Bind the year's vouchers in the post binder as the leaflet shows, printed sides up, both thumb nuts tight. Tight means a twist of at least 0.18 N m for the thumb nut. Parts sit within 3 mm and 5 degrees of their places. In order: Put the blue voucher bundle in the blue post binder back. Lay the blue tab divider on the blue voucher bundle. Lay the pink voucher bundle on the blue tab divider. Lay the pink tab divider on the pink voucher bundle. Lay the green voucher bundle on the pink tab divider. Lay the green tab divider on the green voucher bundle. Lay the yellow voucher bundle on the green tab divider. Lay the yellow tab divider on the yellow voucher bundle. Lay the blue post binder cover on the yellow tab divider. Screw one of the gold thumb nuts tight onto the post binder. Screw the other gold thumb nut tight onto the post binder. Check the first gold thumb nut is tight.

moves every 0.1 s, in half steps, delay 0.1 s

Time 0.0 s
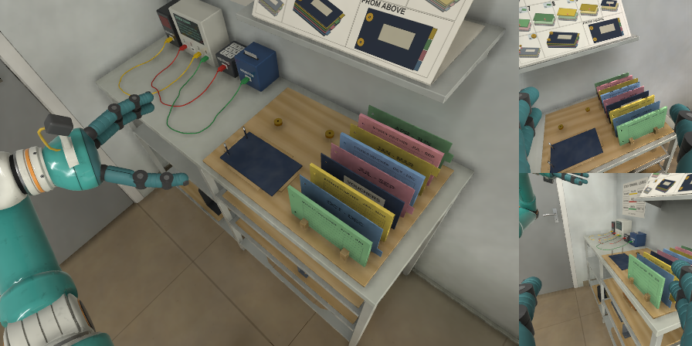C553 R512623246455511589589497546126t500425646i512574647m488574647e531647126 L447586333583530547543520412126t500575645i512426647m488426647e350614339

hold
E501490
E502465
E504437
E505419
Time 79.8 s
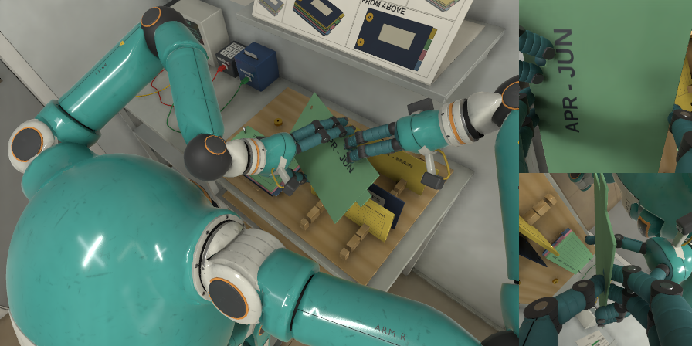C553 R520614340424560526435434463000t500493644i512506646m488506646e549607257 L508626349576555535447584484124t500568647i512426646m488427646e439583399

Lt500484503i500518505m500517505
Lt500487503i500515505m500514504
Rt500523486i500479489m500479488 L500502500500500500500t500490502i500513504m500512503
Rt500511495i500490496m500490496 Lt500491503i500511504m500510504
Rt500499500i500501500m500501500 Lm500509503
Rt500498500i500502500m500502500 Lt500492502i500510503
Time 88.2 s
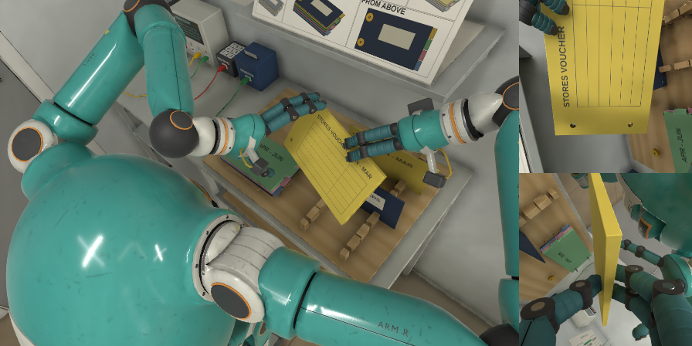C553 R520615341422557526438434458001t500490644i512508647m488509647e550610259 L497621353573558535444581481126t500592634i512409635m488409635e431578406

R496494498t500528483i500475486m500475486 L548524466
L532516478
R500498500501500501500 L513508490
L503502497
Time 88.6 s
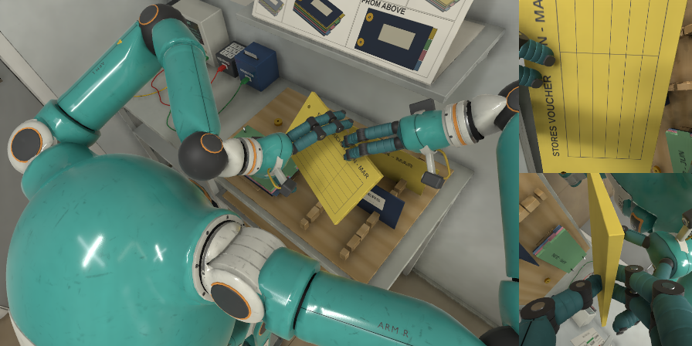C553 R520614341420554526440430461001t500490644i512509647m488509647e550610258 L506625347573558535445581481126t500592634i512409635m488409635e439581397

R500500500
hold
L500500500t500495504i500505504m500504503
L504502504501500499500t500487508i500512508m500512508
L507504507504498496500t500487508i500513508
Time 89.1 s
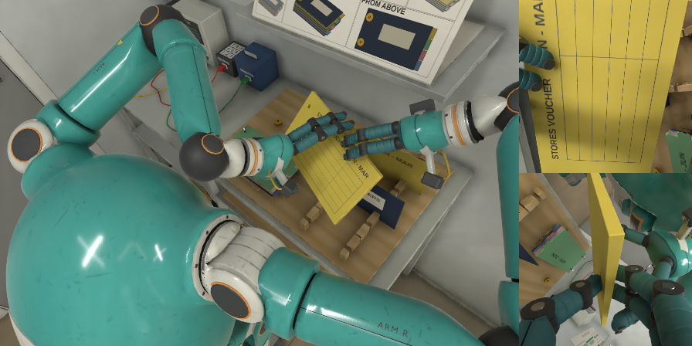C553 R520614341420554526441430461001t500490644i512509647m488509647e550611258 L506625347574558535445581481126t500590636i512411637m488411637e439581397

L506502506t500488508i500513508m500511508
Lt500491504i500511505m500510505
Lt500491503i500499500m500511504
Lt500500499i500502500m500502500
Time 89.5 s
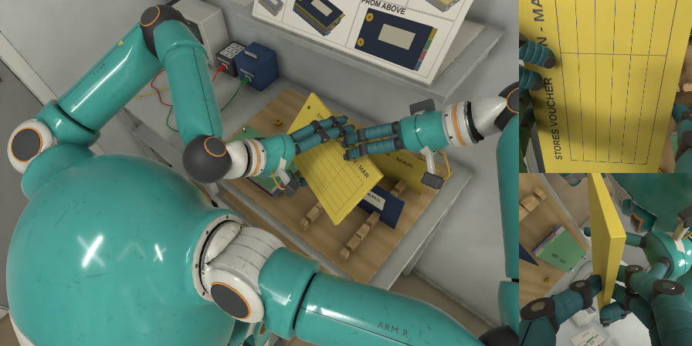C553 R520614341420554526440430461001t500490644i512509647m488509647e550611258 L507626348574556537446583482126t500575645i512423645m488424645e440581397

Lt500492503i500509504m500508503
Lt500479505i500521506m500518505
Lt500468506i500528507m500527507
Lt500474505i500524506m500522506
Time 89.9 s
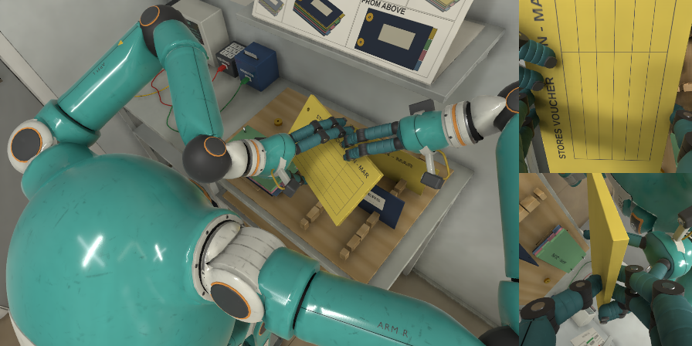C553 R520614341420554526440430461001t500490644i512509647m488509647e550611258 L507626348574556537446583482126t500570647i512426646m488427646e440581397

Lt500470504i500529506m500528505
Lt500473504i500526506m500526505
Lt500475504i500525506m500524505
Lt500476505i500523506m500522505
Rt500521489i500480490m500480490 Lt500479504i500521505m500520504
Rt500508497i500493497m500493497 Lt500480504i500520505m500518504
Rt500499500i500501500m500501500 Lt500481504i500519505
Rt500498500i500502500m500502500 Lt500482505i500518505m500517505
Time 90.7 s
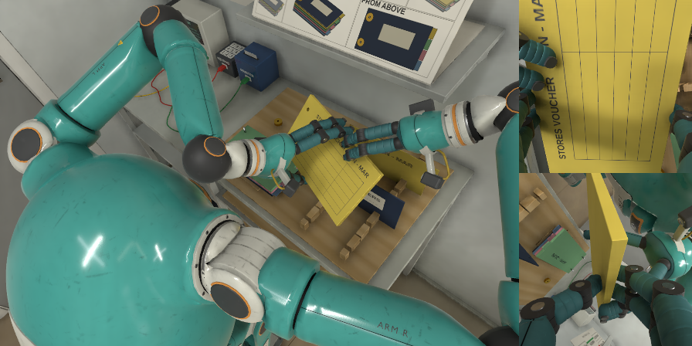C553 R520614341420554526440430461002t500490645i512509647m488509647e550611258 L507625348574556537447583482125t500570646i512427646m488428646e440581397

R500500500500500500500t500497500i500503500m500503500 L501502499500500500500t500483504i500517504m500516504
R500500500t500497499i500504499m500504499 Lt500483504i500516504m500515504
Rt500493500i500507500m500507500 Li500515504
Rt500492500i500506500m500506500 L500498500i500514504m500513504
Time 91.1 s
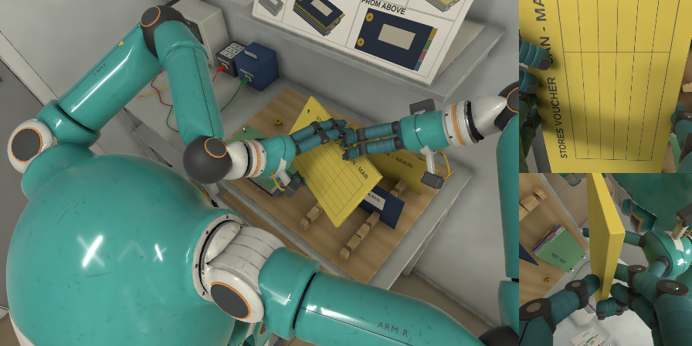C553 R520614341420554526440430461010t500486645i512512647m488512647e550611258 L507626348574556536447583482126t500572646i512428646m488429647e440581397

Rt500496500m500504500 Li500513504
Rt500500501
hold
Rt500501500
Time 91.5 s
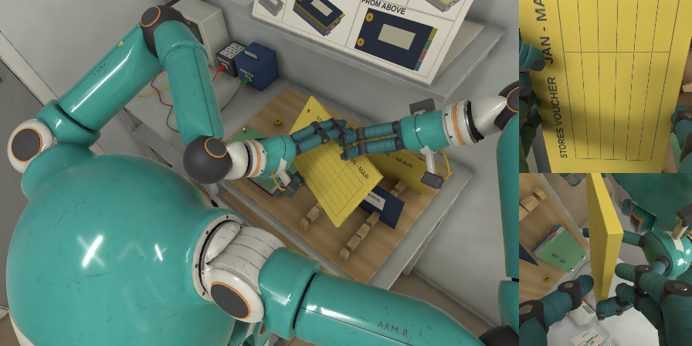C553 R520614341420554526441430461021t500480645i512518647m488518647e550610258 L507626348574556537447583482126t500572646i512428646m488429647e440581397

R504498499
R519490493501500499500 Lt500481504i500515504
R536482488502498496500 L497500503499500501500
R551484487506494486500 L487506515496498507500
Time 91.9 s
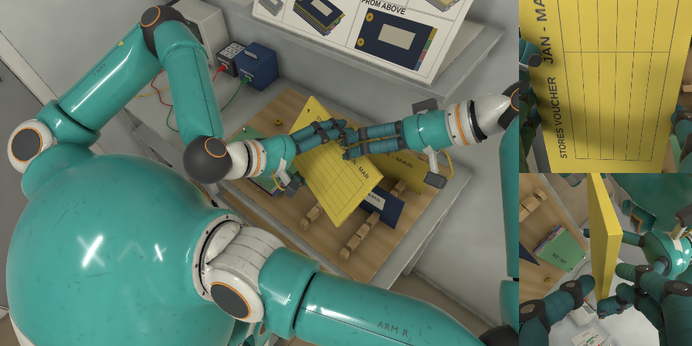C553 R521613340420554526440430460020t500481645i512518647m488518647e550610259 L507626348574556537447583482126t500571646i512428646m488429647e440581397

R560494487512492478500 L475514535490494512500
R554508490515490472500 L460522557485490519500
R544518494513488471500 L447528572481488526500
R538522497514488468500e499494499 L443530576480488528500
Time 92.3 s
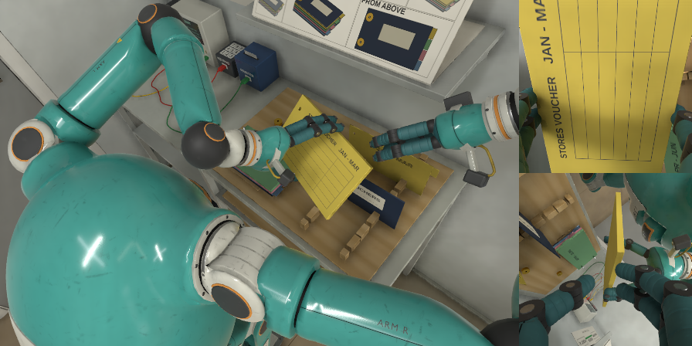C553 R533612337427563526434443452020t500481645i512518647m488518647e551608260 L502629355567565535440576474126t500571646i512428646m488429647e435583404

R537522495514488468500 L440532579479486531500t500483505i500514504m500513503
R538522494515488469500 L442534578479486531500
R538522494515488469500 L443534579479486531500
R538522494515488469500 L444532578478486529500
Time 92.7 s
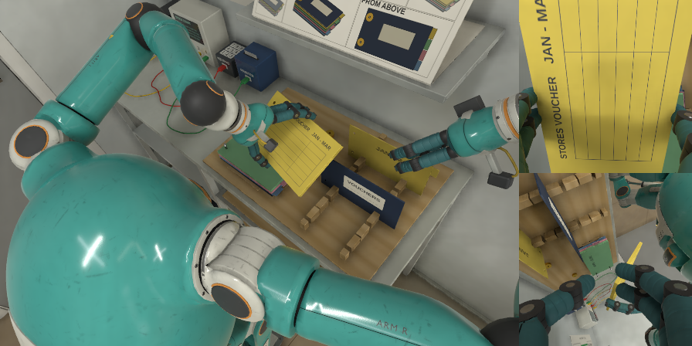C553 R542617336440575528428464441020t500481645i512518647m488518647e551609260 L489637372548583530429556458126t500572646i512428646m488429647e422589419

R537522495515488469500 L444534578478486529500t500480505
R540526501515490469500 L446546574481488529500
R545530510513490471500e497502494 L449560568481488529500
R554534534509492478500e500472503 L458578557482488528500
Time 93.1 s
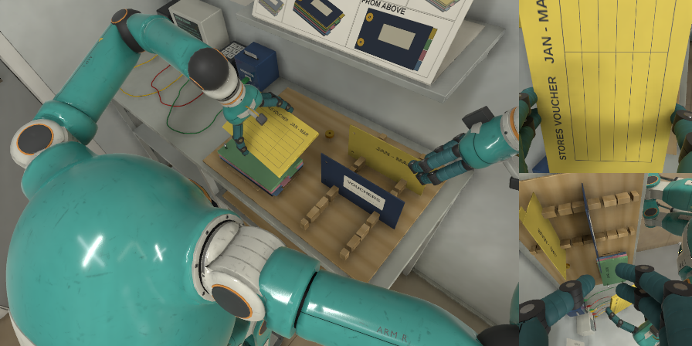C553 R551622336456584532428488432020t500481645i512518647m488518647e550613259 L476645388526595519424532444126t500571646i512428646m488429646e407596429

R557534559506496486500e505442523 L466590543484488524500
R558536575503498494500 L474600533485490519500
R552538580 L478600526488492517500
R541546577 L485578517493494513500
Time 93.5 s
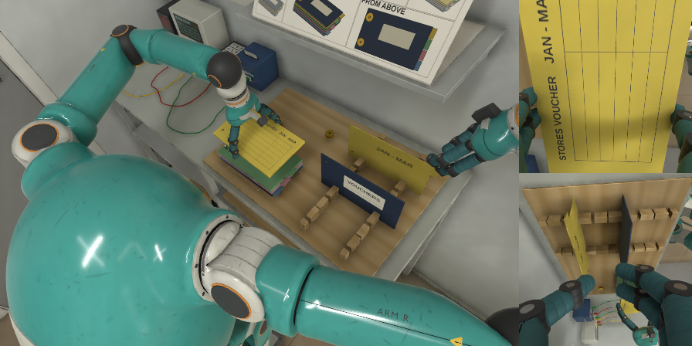C553 R563630347463586534431499428020t500481645i512518647m488518647e551602263 L468664398507599508425510435126t500571646i512428646m488429646e400608433

R522560570502502496500e478386582 L490550510494496508500
R500576558 L494524506
R479584548
R475566532
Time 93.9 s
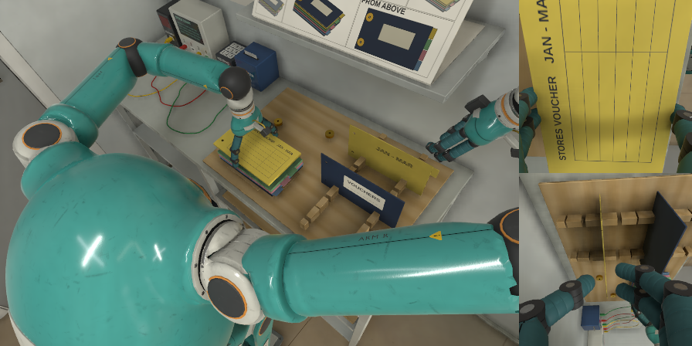C553 R567643361464587534431500428020t500481645i512518647m488518647e548579280 L465677400500600503427502432126t500571646i512428646m488429646e399615433

R480544519
R490520510
hold
hold
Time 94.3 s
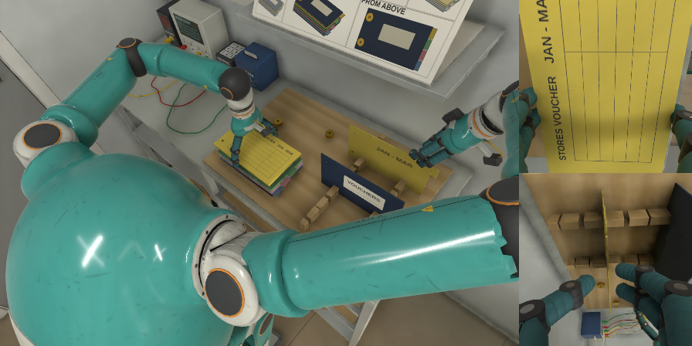C553 R563653366464587535430500428020t500481645i512518647m488518647e548578285 L465677400500600503427502432126t500571646i512428646m488429646e399615433

R500500500
R497504503t500503500i500495500m500496500
R487516510t500504500m500495500 L501500501497500497500
R477528516500502500500t500504500i500495500m500495500 L501502501496500496500
R477532516t500501500i500499500m500499500 L500506503496500496500
